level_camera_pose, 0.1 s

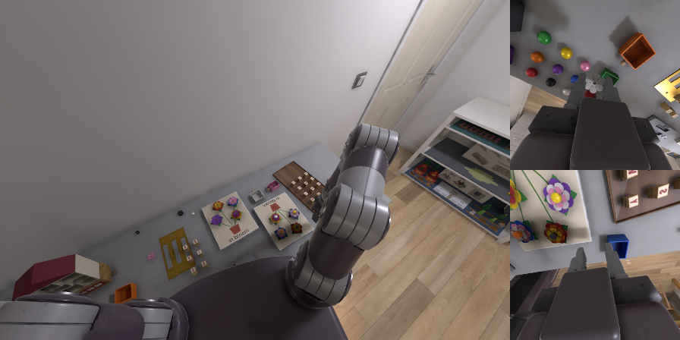R 285 755 365, 0 100 -1, 86 1 51, 38. L -504 751 -16, -1 100 0, 53 1 85, 34. Base. Head -17 50. Camera 866, 0 76 64, 100 0 0
R571689341500600499586501551038 L374688246499600500553501585034 B500500500 E500500

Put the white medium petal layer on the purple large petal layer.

B505440501 E501500
